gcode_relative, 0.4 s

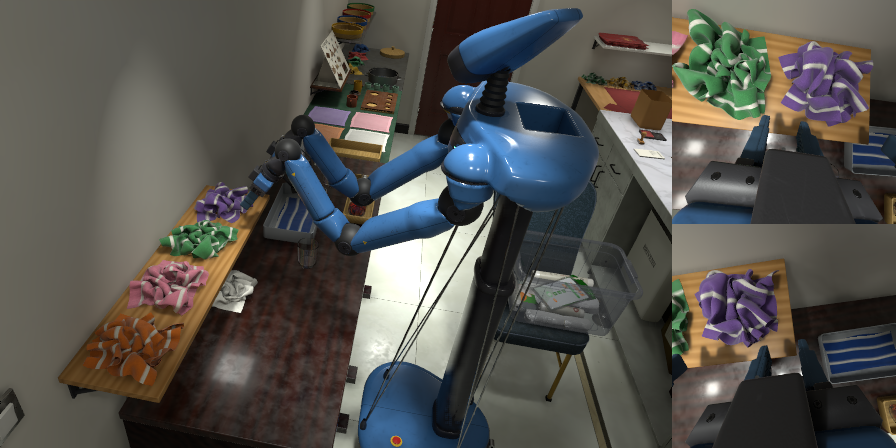R 685 -92 387, 54 -1 -84, 3 -100 3, 40. L 690 87 386, 54 0 -84, -5 -100 -3, 40. Base. Camera 269 1367 1247, 9 -82 -57, -98 -16 7

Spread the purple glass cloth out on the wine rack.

T1 G91 G1 X5.7 Y5.8 Z6.4 A1.6 B-0.3 C-2.3 S40.3
T2 G91 G1 X6.9 Y2.6 Z7.3 A-1.7 B0.3 C2.0 S40.3
